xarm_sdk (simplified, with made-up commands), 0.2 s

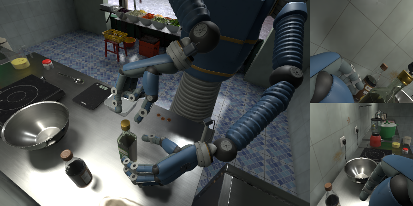R 896 -98 325, 53 0 -85, 0 -100 0, 29, tips 27 36 198, 27 113 200, 11 70 120, -19 64 107. L 925 -46 159, -7 -94 -34, -100 7 0, 92, tips 27 -16 198, 37 -134 200, 7 -134 200, -22 -135 194. Camera 1167 118 708, -64 -30 -71, -48 88 7
right.set_servo_cartesian([896.0, -97.9, 324.6, -179.8, -31.7, -0.1])
right.set_gripper_position(162)
right.move_thumb(26.6, 36.2, 198.2)
right.move_index(27.5, 112.7, 199.9)
right.move_middle(10.8, 69.8, 119.9)
right.move_ring(-18.6, 64.2, 106.6)
left.set_servo_cartesian([924.8, -45.9, 159.5, -179.6, -70.2, -94.5])
left.set_gripper_position(508)
left.move_thumb(26.6, -16.1, 198.2)
left.move_index(36.8, -133.8, 199.6)
left.move_middle(7.3, -134.0, 199.6)
left.move_ring(-21.8, -134.6, 193.6)

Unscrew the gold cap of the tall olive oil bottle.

right.set_servo_cartesian([907.4, -97.7, 305.7, -179.7, -32.0, 0.0])
right.move_index(27.3, 112.7, 199.9)
right.move_middle(10.7, 69.9, 120.3)
right.move_ring(-18.6, 64.1, 106.6)
left.set_servo_cartesian([922.6, -76.1, 148.7, -179.7, -70.2, -94.1])
left.set_gripper_position(484)
left.move_thumb(26.6, -18.1, 198.1)
left.move_index(36.8, -131.3, 199.6)
left.move_middle(7.3, -132.9, 199.6)
left.move_ring(-21.8, -131.2, 193.6)
